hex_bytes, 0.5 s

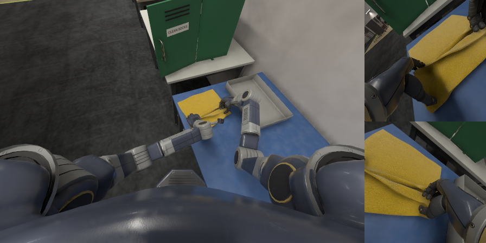R 276 688 451, -4 99 -15, -33 13 94, 26, tips 15 27 124, 21 69 125, 4 67 124, -12 66 122, -27 68 109. L 91 696 343, 7 100 6, 33 3 -94, 96, tips 16 9 123, 21 -104 125, 4 -106 125, -13 -107 121, -28 -104 102. Base. Head 0 62. Camera 715, 0 88 47, 100 0 0

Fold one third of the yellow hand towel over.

7F67F483D50A7F07B4E5381F8D57D480078D7EF8067B67FB8007C67F98007C3801800800800800800800000800800800800800800800800800800800800800800800800800800800800
